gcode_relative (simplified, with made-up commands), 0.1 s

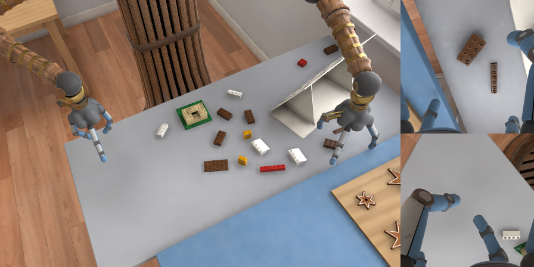R 388 -480 123, 0 0 -100, 5 100 0, 41, tips 0 -30 179, 146 0 157, 0 30 179, -146 0 157. L 830 379 68, 0 0 -100, -84 -55 0, 176, tips 0 97 179, 146 0 158, 0 -98 179, -143 0 161. Base. Camera 1342 -357 1197, -56 18 -81, 42 90 -9

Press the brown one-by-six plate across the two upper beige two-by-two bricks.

T1 G91 G1 X0.0 Y0.0 Z0.0 A0.0 B0.0 C0.0 S41.4
T2 G91 G1 X-3.1 Y15.2 Z-0.6 A-0.2 B-0.3 C-6.8 S161.5
T2 M100 (middle) 0.0 4.4 -0.2
